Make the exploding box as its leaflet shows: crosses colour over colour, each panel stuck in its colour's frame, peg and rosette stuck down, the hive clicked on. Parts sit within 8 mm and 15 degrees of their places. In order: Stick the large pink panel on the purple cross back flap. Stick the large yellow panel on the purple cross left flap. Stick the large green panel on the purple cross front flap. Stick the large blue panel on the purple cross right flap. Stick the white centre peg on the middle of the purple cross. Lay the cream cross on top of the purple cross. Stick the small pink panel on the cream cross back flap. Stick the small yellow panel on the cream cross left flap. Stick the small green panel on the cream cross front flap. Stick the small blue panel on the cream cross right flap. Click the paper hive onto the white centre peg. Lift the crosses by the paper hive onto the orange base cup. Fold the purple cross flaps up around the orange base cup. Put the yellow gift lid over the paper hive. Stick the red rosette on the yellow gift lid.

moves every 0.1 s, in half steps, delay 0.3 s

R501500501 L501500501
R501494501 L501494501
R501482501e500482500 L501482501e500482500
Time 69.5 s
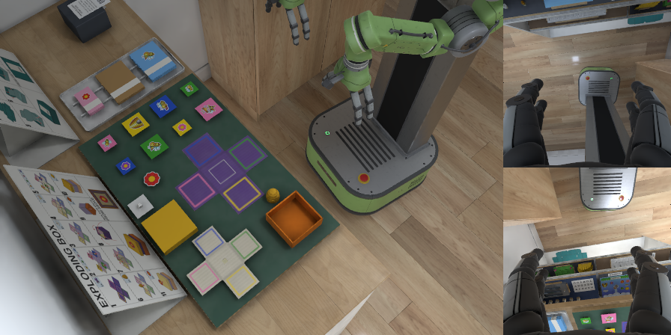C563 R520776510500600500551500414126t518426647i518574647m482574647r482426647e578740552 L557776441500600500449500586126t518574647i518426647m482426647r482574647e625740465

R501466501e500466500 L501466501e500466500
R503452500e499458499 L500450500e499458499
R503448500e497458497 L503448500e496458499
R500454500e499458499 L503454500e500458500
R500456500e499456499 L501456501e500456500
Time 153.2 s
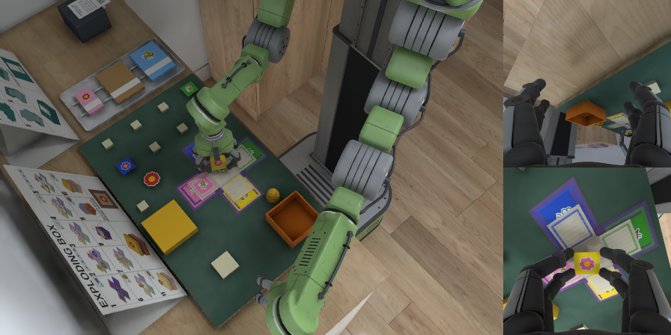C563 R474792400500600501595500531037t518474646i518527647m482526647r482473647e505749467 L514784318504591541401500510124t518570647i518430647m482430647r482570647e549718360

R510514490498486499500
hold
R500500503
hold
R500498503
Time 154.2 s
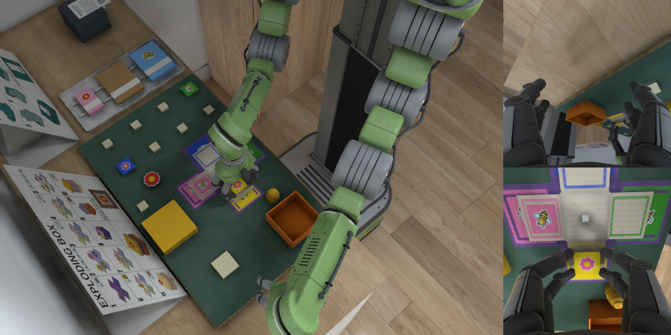C563 R483795390500600500577500563037t518474646i518527647m482526647r482473647e506749462 L515784318504591541401500510124t518570647i518430647m482430647r482570647e549718360

Rt500501500i500499500m500499500r500501500
Rt500499500i500501500m500501500r500499500
Rt500499500m500501500r500498500
Rt500498500i500502500m500502500r500498500
R500500503t500498500i500502500m500502500r500498500
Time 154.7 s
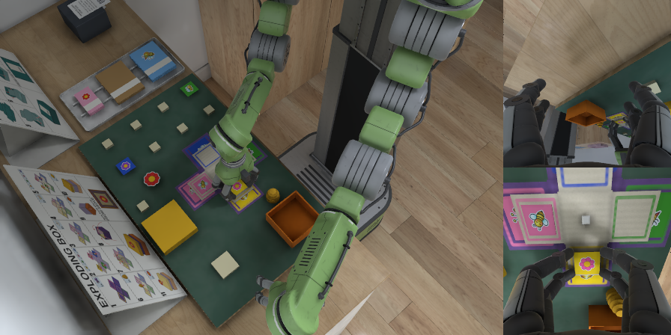C563 R483798390500600500577500563038t518473647i518527647m482527647r482473647e506750462 L514784318504591541400500510124t518570647i518430647m482430647r482570647e549718360

Rm500502500
hold
R500498503t500503500i500497500m500497500r500503500
R500494503t500509500i500491500m500491500r500509500
R500492503t500501500i500498500m500498500r500503500
Rt500504499i500494499m500494499r500506499
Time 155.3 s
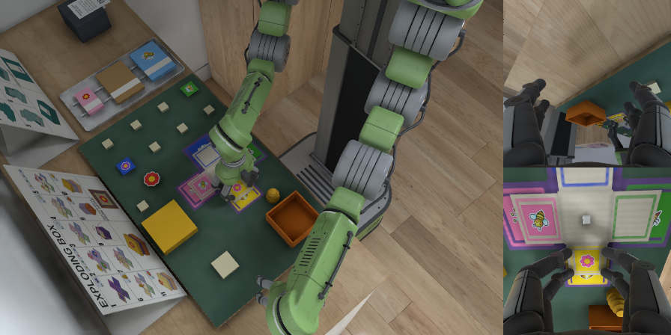C563 R483798390500600500577500563042t518471647i518529647m482529647r482471647e506750462 L514784318504591541400500510124t518570647i518430647m482430647r482570647e549718360

Rt500504500i500496500m500496500r500504500
R500498503t500505500i500495500m500495500r500505500
Rt500504500i500496500m500496500r500504500
Ri500496499m500496499r500504499
Rt500503499i500495498m500495498r500505498
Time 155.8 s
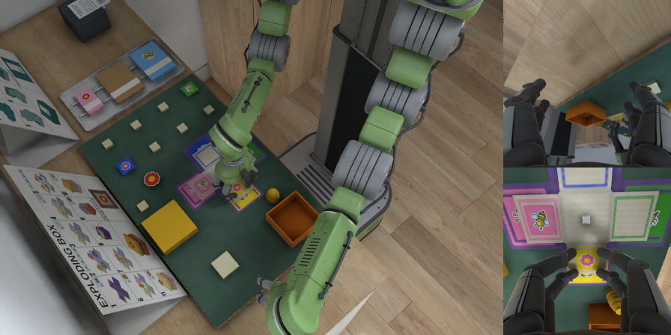C563 R483797390500600500577500563026t518479646i518521647m482521647r482479647e506750462 L514784318504591541400500510124t518570647i518430647m482430647r482570647e549718360

Rt500501500i500499500m500499500r500502500
Rt500502499i500497499m500497499r500504499
Rt500502500
Rt500501500i500500501m500499500r500501500
Rt500499501i500503501m500503501r500497501
hold
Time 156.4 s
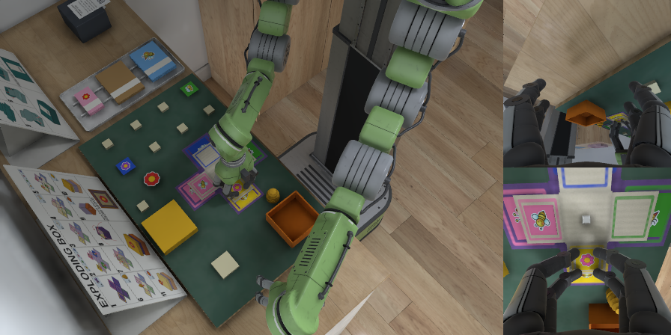C563 R483797390500600500577500563017t518483646i518516645m482516645r482485645e506750462 L514784318504591541400500510124t518570647i518430647m482430647r482570647e549718360

R500500503i500502501m500502501r500497501
R500506503
R500510503
R500508503
R500508503
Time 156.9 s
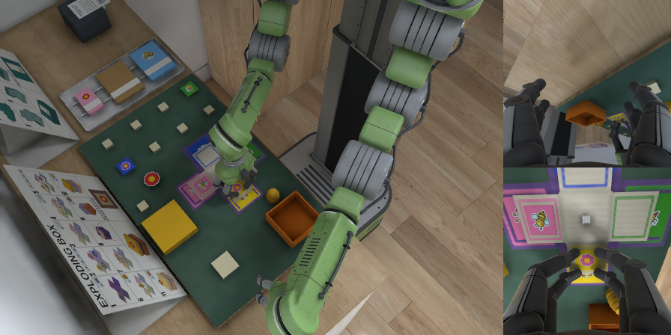C563 R483798390500600500577500563020t518482646i518518647m482518646r482483646e506750462 L514784318504591541400500510124t518570647i518430647m482430647r482570647e549718360

hold
Ri500499500
hold
Rr500499501
R501498506
R499480507500502500500m500500501r500498501
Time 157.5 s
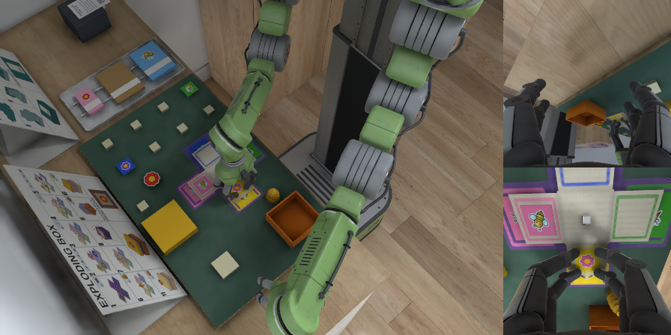C563 R483798390500600500577500563021t518482647i518519646m482518646r482483646e506750462 L515784318504591541401500510124t518570647i518430647m482430647r482570647e549718360

R491468524500522500500t500494500i500506500m500506500r500492500
R479468550499554502500t500488500i500512500m500512500r500488500
R470480574500578500500t500486500i500515500m500515500r500486500
R465488583500588500500t500490500m500511500
R464496584500590500500
R464498584501592498500
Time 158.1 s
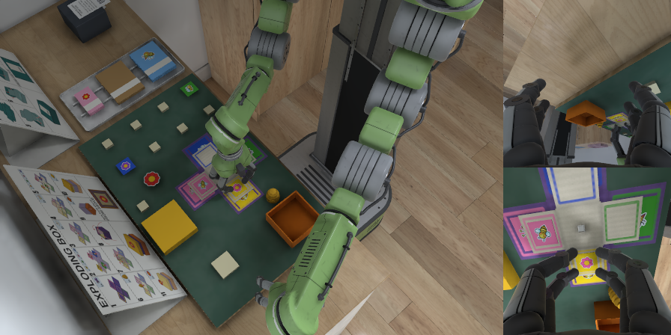C563 R481793395499600500588501548030t518477647i518523646m482523647r482476647e506750466 L514785317504591541400500510124t518570647i518430647m482430647r482570647e549718360

R464498582501592498500
R464500582500590500500
R464500582502590501500
R465498583503590500500e520496532
R465498583500592500500e520498527
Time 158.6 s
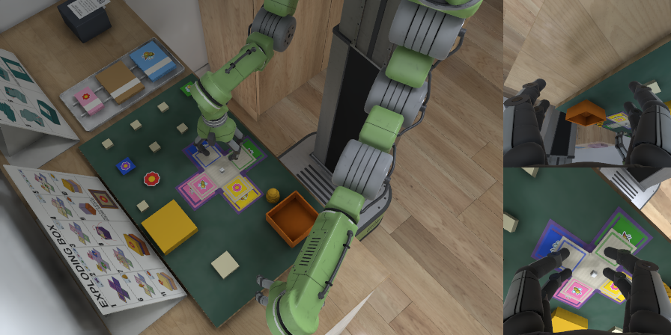C563 R470792418500600499592499460051t518467647i518533647m482533647r482466647e511749483 L514784318504591541400500510124t518570647i518430647m482430647r482570647e549718360

R464498584500592500500e522498523
R463498583502590501500
R464498582503590500500
R467500581503592500500
R465498583502592501500
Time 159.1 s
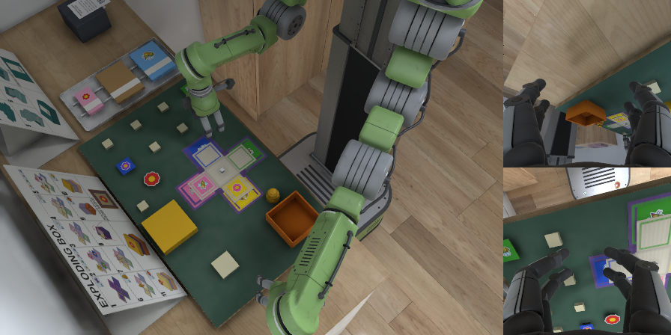C563 R461791440500600499532499405051t518467647i518533647m482534647r482466647e517748490 L514784318504591541400500510124t518570647i518430647m482430647r482570647e549718360

R465498583502590501500
R464498582500590500500
R470498571502578501500
R478500552502558501500
R487500531502534501500
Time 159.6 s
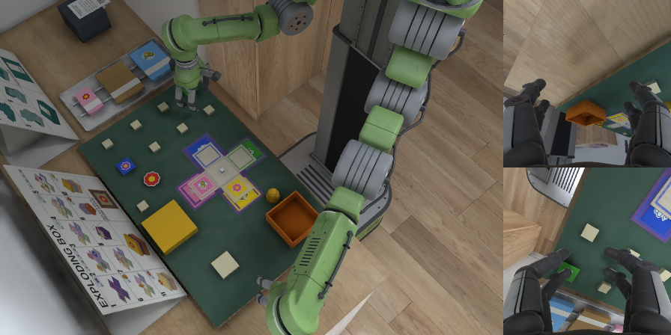C563 R452791459500600499458500409051t518467647i518533647m482534647r482466647e521745491 L514784318504591541400500510124t518570647i518430647m482430647r482570647e549718360

R494500513
R499498504502502501500
hold
R502498501500500500500
R502500501
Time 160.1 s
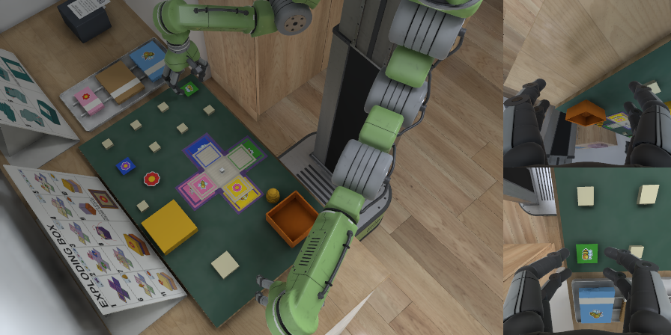C563 R447791471500600500422500437051t518467647i518533647m482534647r482466647e520744490 L514784318504591541400500510124t518570647i518430647m482430647r482570647e549718360

hold
hold
R502516501
R503532500
R503538500e502520501 Le498498499
R502536501
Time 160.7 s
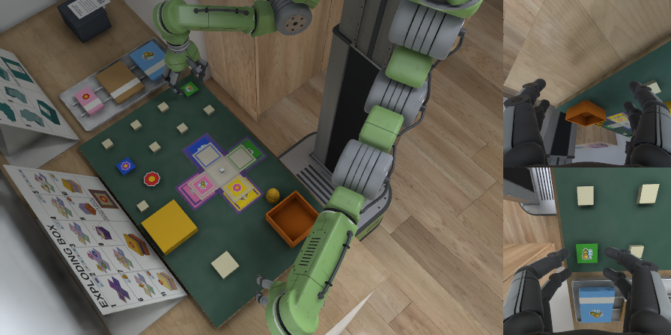C563 R447792471500600500422500437051t518467647i518533647m482534647r482466647e520744490 L514784318504591541401500510124t518570647i518430647m482430647r482570647e549718360

R502522501
hold
hold
Rt500503500i500497500m500497500r500503500
Rt500505500i500495500m500495500r500506500
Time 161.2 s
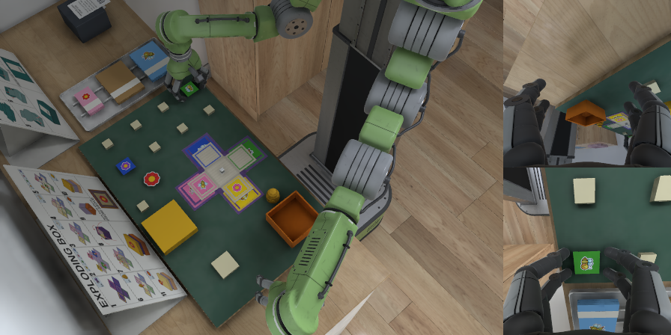C563 R447799470500600500422500437051t518467647i518533647m482534647r482466647e521747490 L514784318504591541400500510124t518570647i518430647m482430647r482570647e549718360

Rt500505500m500495500
Rt500505500i500495500m500495500r500506500
Rt500505500i500495500m500495500r500506500
Rt500501500i500498500m500498500r500502500
Rt500503499i500495499m500495499r500506499
hold
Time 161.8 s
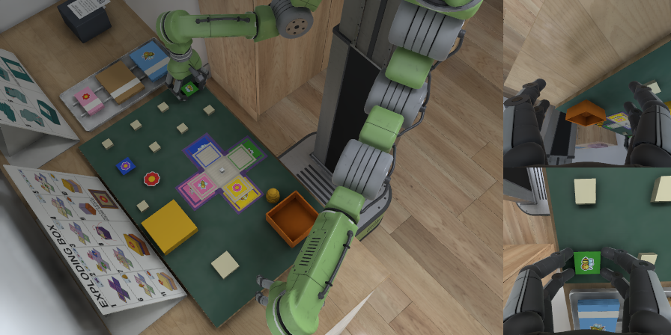C563 R447799471500600500422500437038t518473647i518528647m482528647r482472647e521747490 L514784318504591541401500510124t518570647i518430647m482430647r482570647e549718360

Rt500505499i500494499m500494499
Ri500495499
R500502503
Rr500505499
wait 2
R496500499
R494498495
R494494495
R493488496499498502500
R494474495499496502500
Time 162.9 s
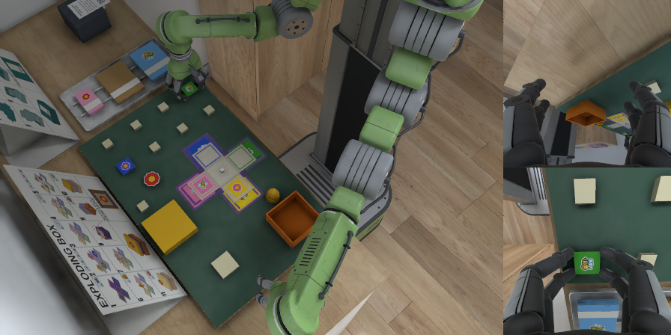C563 R447799470500600500422500437037t518473647i518526646m482526647r482473647e521747490 L515784318504591541401500510124t518570647i518430647m482430647r482570647e549718360

R504464493500488500500
R520468475500460500500
R536478457500428500500
R540490448500412500500
R540498445500408500500
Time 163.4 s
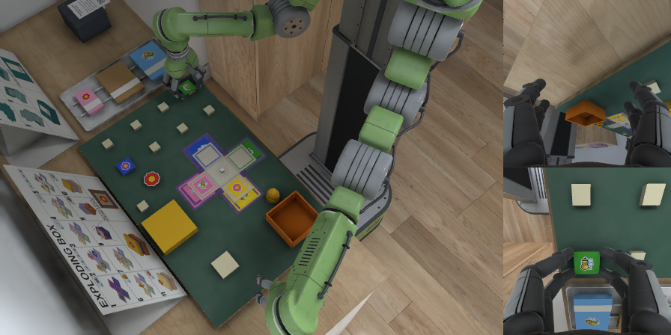C563 R446795469500600500425500434037t518474647i518526646m482526647r482473647e519746489 L514784318504591541401500510124t518570647i518430647m482430647r482570647e549718360

R539500444498408499500
R539500444498410499500
R540500445498410499500
R542500446498410499500
R540498445498408499500
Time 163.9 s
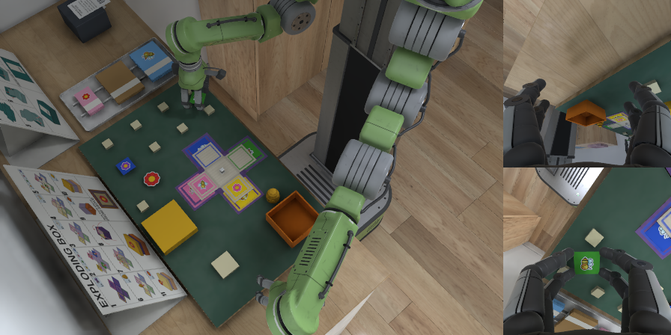C563 R457792454500600500499500400037t518474647i518526646m482526647r482473647e521746493 L515784318504591541400500510124t518570647i518430647m482430647r482570647e549718360

R540498445498408499500
R541500443500410500500
R540500445500410500500
R540500445498410499500
R540498445498408499500
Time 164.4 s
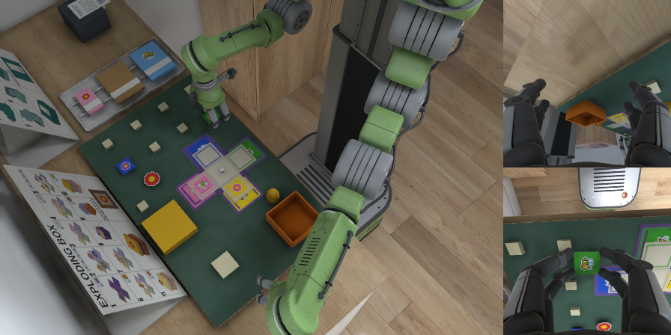C563 R466792440500600500568500427037t518474647i518526646m482526647r482473647e519748493 L514784318504591541401500510124t518570647i518430647m482430647r482570647e549718360

R540498445498408499500
R540498445498410499500
R542500446500410500500
R539502449500414500500
R529512462498436499500
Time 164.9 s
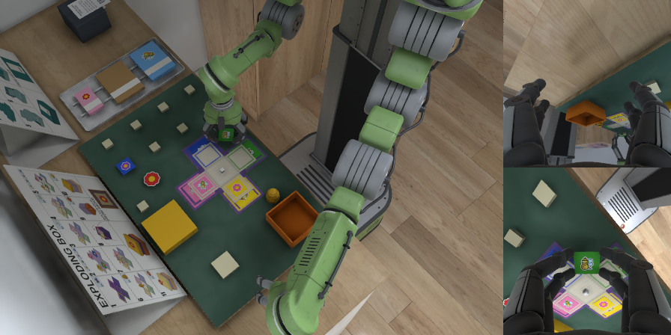C563 R477792424500600500600500501037t518474647i518526646m482526647r482473647e515749489 L514784318504591541401500510124t518570647i518430647m482430647r482570647e549718360

R515520479498460499500
R506516492498482499500
hold
hold
hold
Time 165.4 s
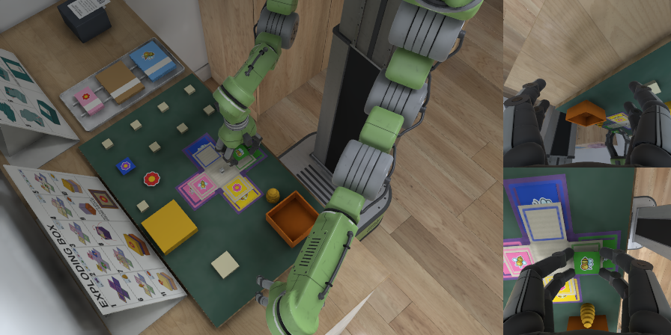C563 R485795412500600500578500563037t518474647i518526646m482526647r482473647e512752482 L515784318504591541401500510124t518570647i518430647m482430647r482570647e549718360

R500504503
R500510503
R500514503
R500512503t500503499i500497499m500497499r500504499
Rt500501500i500499500m500499500r500501500
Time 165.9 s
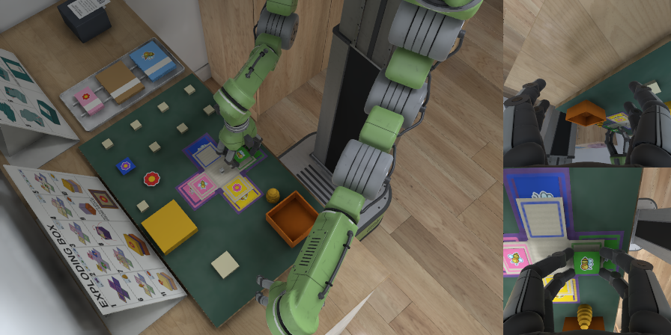C563 R485796412500600500578500563037t518474647i518526646m482526647r482473647e512752483 L515784318504591541400500510124t518570647i518430647m482430647r482570647e549718360

R502502504t500499500i500501500m500501500r500499500
Rt500498500i500501500m500501500r500498500
Rt500498500i500502500m500502500r500498500
Rt500497500i500502500m500502500r500497500
Rm500502500r500497500
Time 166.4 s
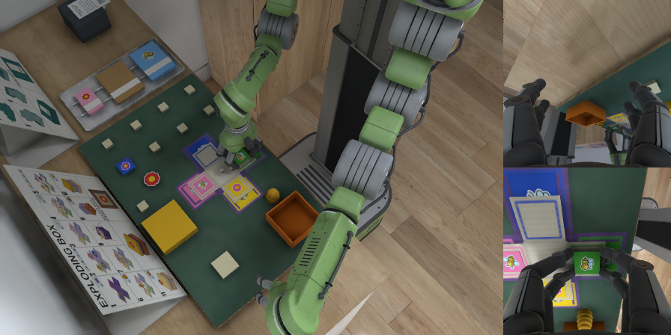C563 R485798413500600500578500563039t518473647i518527647m482527647r482472647e512753483 L514784318504591541400500510124t518570647i518430647m482430647r482570647e549718360

hold
Rt500504500i500497500m500496500r500504500
R502496501t500510500i500491500m500490500r500510500
R502492501t500502499i500498499m500497499r500503499
Rt500504498i500493498m500493498r500507498
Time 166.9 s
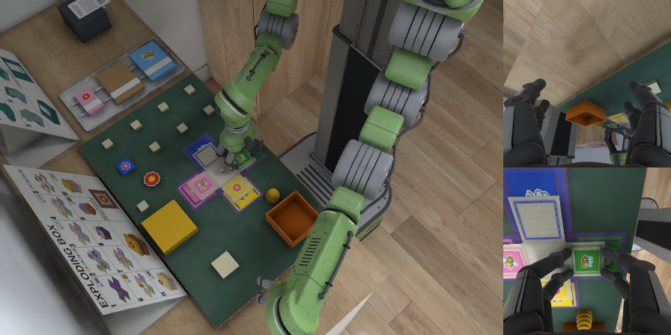C563 R485798413500600500578500563044t518470647i518529647m482529647r482469647e512753483 L514784318504591541400500510124t518570647i518430647m482430647r482570647e549718360

Rt500504499i500493499m500494498r500506498
Rt500504501i500497501m500496501r500504501
Rt500503501i500498501m500498501r500503501
Rt500501501i500501501m500502501r500499501
R500502503t500504499i500494499m500495499r500505499
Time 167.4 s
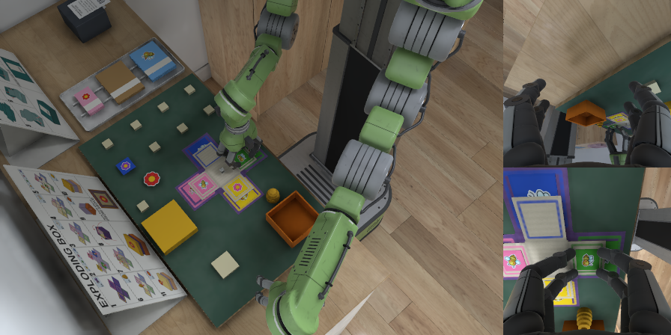C563 R485797413500600500578500563025t518478646i518520645m482519645r482480645e512752483 L515784318504591541401500510124t518570647i518430647m482430647r482570647e549718360

R500508503t500501500i500499500m500499500r500501500
R500510503t500504499i500495499m500494499r500506499
R500508503t500500501i500501500m500501500r500500501
R500508503500498500500i500501501
Rt500499500m500503501r500498501
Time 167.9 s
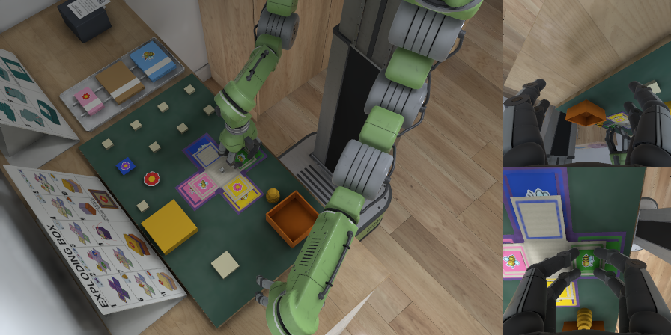C563 R485798412500600500578500563020t518482646i518517646m482517646r482482646e512753483 L514784318504591541401500510124t518570647i518430647m482430647r482570647e549718360

R500508503500500500500r500497501
Ri500502501m500503501
Rr500496501
R497494503
R492474504t500498501i500504502m500505502r500494502
R463464501t500493500i500509501m500509501r500490501
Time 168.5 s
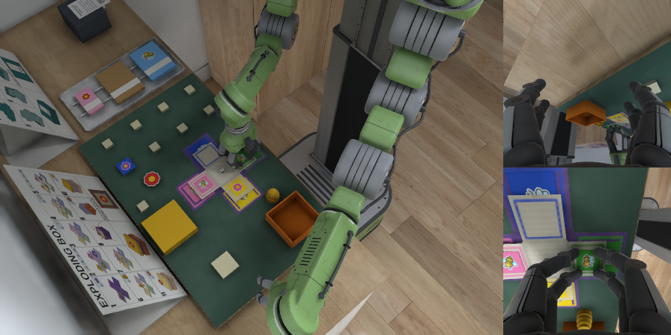C563 R485798412500600499577500563019t518482646i518517646m482517646r482484646e512753483 L515784318504591541401500510124t518570647i518430647m482430647r482570647e549718360

R424468497t500487500i500512500m500512500r500488500
R396480495t500487500i500512499m500512499r500488499
R386492494
R384496493
R384496493
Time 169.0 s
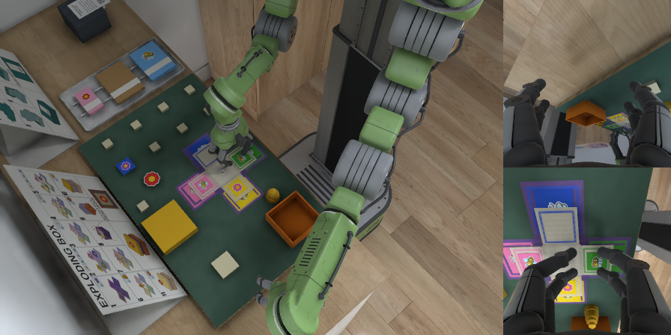C563 R474792412500600499577500563039t518472647i518527647m482527647r482472647e508750476 L515784318504591541400500510124t518570647i518430647m482430647r482570647e549718360

R384496496
R386496494
R386496494
R386494494
R386494494
